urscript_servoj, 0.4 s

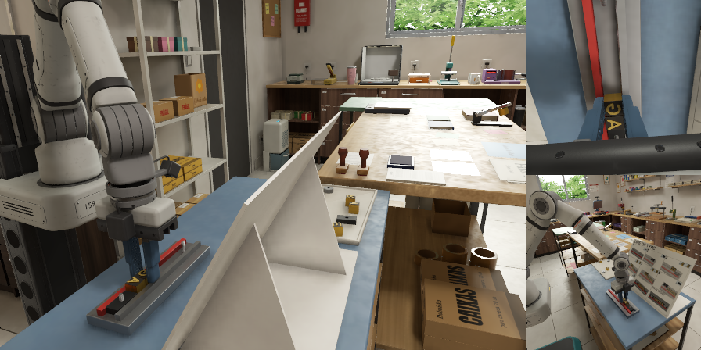R joints 26 37 103 0 41 -123, 546 -232 42, 0 0 -100, 99 13 0, 21. Torso joints 492. Base. Camera 956 -589 364, -45 83 -31, 88 47 -3
servoj([0.4455, 0.6372, 1.7939, -0.0007, 0.7099, -2.1438])
rq_move(206)
set_torso([0.492])
set_base([0.000, 0.000, 0.0000])

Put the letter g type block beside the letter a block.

servoj([0.4466, 0.6405, 1.7921, 0.0005, 0.7085, -2.1456])
rq_move(176)
set_base([0.000, 0.000, 0.0001])
